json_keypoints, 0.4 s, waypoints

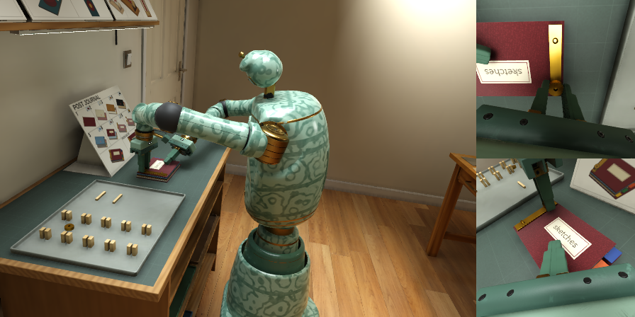R 491 -45 38, 47 68 -56, 82 -57 0, 0. L 556 54 42, 0 -1 -100, 32 95 -1, 23. Base. Camera 162 1331 632, 3 -93 -37, -99 -7 11
{"right": {"points": [434.0, -127.4, 104.4, 482.7, -39.8, 37.8, 499.1, -51.2, 37.8]}, "left": {"points": [556.2, 55.0, 162.3, 563.0, 74.1, 42.2, 549.5, 33.8, 42.5]}, "base": [0.0, 0.0, 0.000]}

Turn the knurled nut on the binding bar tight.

{"right": {"points": [434.8, -126.2, 98.4, 482.5, -39.6, 29.6, 499.1, -51.2, 29.5]}, "left": {"points": [557.3, 55.4, 165.8, 552.4, 82.4, 45.6, 561.2, 26.5, 46.0]}, "base": [0.1, 0.1, 0.000]}
